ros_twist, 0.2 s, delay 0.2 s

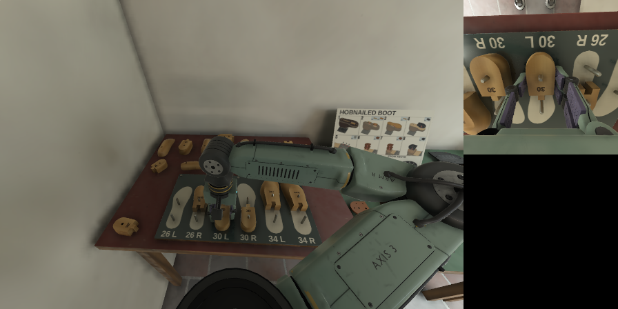R 499 43 875, 0 0 -100, 3 100 0, 47. Base. Camera 240 3 1352, 76 3 -65, 4 -100 0

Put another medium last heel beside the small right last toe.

twist: {linear: {x: 0.000, y: 0.000, z: 0.000}, angular: {x: 0.00, y: 0.00, z: 0.00}}
gripper: {position: 0.057}
cmd_vel: {linear: {x: 0.000, y: 0.000}, angular: {z: 0.00}}
